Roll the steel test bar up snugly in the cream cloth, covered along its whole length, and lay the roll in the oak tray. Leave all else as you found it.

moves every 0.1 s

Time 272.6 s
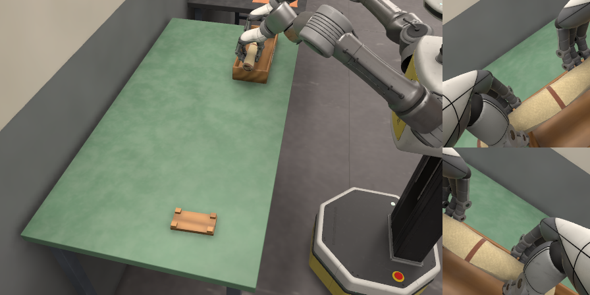C545 R535694605496599490402498520028t514523636i526567636m507567636r488567632e640654642 L527694571502599510595502468027t514474636i526430637m507431637r488432631e568615472

R508497521t505537489 L508497521t505462486
R511498533t505537489 L512497532t505461486i497523492e510510532
R514498539t505538488 L514498537t505461486e513512537
R514501539t505538488 L515501538t505461486e514516538
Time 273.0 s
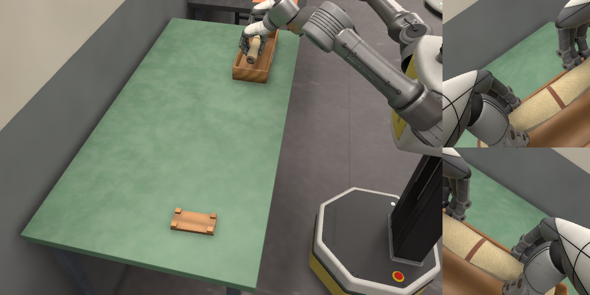C545 R539694619496599490402498520028t514523636i526567636m507567636r488566632e648654644 L531694585502599510595501468027t514473636i526430637m507431637r488432631e572618484

R513505535t505537489 L513505535t505461486
R508515524t505537489 L509515523t505462486
R504524511t505537489 L505524510t505462486
R502529502t505537489 L502529501t505462487i496522492
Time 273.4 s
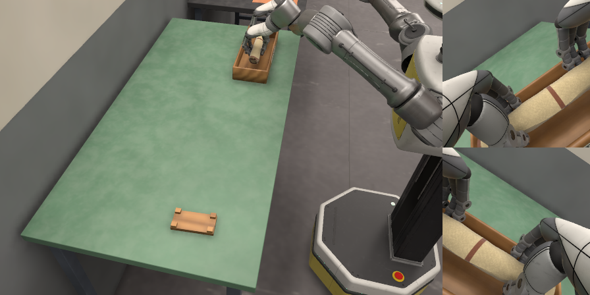C545 R542703628496599490402498520028t514523636i526567636m507567636r488566632e653657646 L534702594502599510595501468027t514473635i526430637m507431637r488432631e574626494

R501528499t505537489 L501528498t505462487
R502524498t505537489 L503524497t505462487e498515507
R504519498t505537489 L504519497t505462487
R505513498t505537489 L504512497t505463487
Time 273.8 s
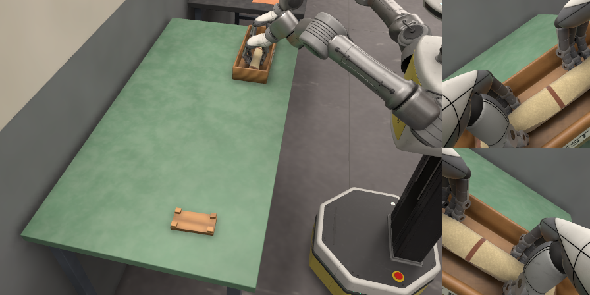C545 R542712628496599490402498520028t514523636i526567636m507567636r488566632e654661646 L535712594502599510595501468027t514473636i525430637m506431637r488432631e573631496

R504508498t505537489 L504508497t505463487
R503505498t505537489 L503504497t505463487
Rt505538488 Lt505461486i498523492
Rt505538488 Lt505460485m500513494
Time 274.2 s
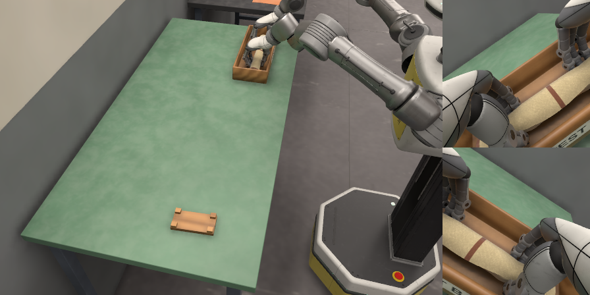C545 R543714628495599490402498520027t514524636i526567636m507567636r488566632e655661646 L535714594502599511595502468026t515473635i526430637m506431636r488432631e573632496

Rt505539487i497480493 Lt505460485i497524492
Rt505540487 Lt505460485m499513495
Rt505541486i496479492m499490496 Lt505460485
Rt505540486 Lt505460485i497523491r501504499
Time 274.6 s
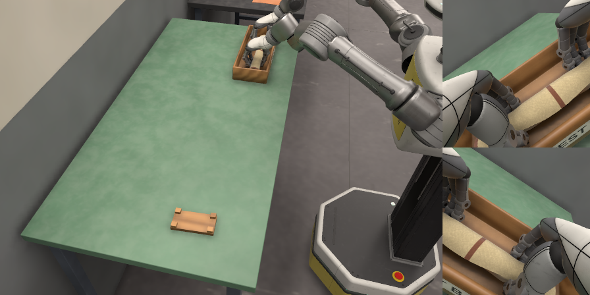C545 R543714628496599490402498520027t514524636i526567636m506567636r488567632e655661646 L535714594502599511595502468025t515472635i525430637m506431636r488432631e573633496

Rt505538487i497481493m500491496r500495498 Lt505463486i497521492m500512496r501503499
Rt503525493i499491496m500498498r500501499 Lt502476493i498511496m500504498r500498500
Rt500506498i500505499m500508500r500510500 Lt500496498i499497499m500493500r500490500
Rt500496499i500511499m500512500r500513500 Lt499506499i500490499m500491500r500489500
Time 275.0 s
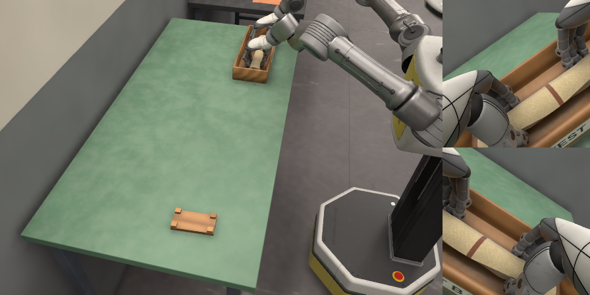C545 R543715628496599490402498520029t515527634i525572636m506572635r488574632e655661646 L536715594502599510595502468028t515472634i525426636m506428635r489426631e573633496

Rt499493499i500511499m500511500r500511499 Lt499508499i500491499m500489500r500490500
Rt499493500m500509500r500505499 Lt499508500m500490500
Rt500497500i500502500m500506500 Lt500503500i500498500m500492500r500498500
Li500501500
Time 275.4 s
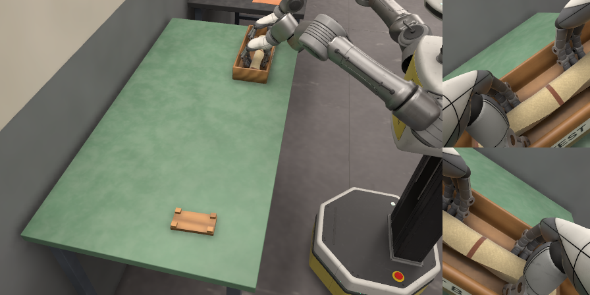C545 R543715628496599490402498520045t514521634i525581635m506583635r488581631e655661646 L535715594502599511595502468045t514479634i525419636m506417635r489419631e573633496

R501496499 L501497499i499500500
R500489499 L501489499
R500480499t500499500i500501500m500499500r500501500 L501480499t500501500i500499500m500500501r500498500
R501473498 L501473498m500502500
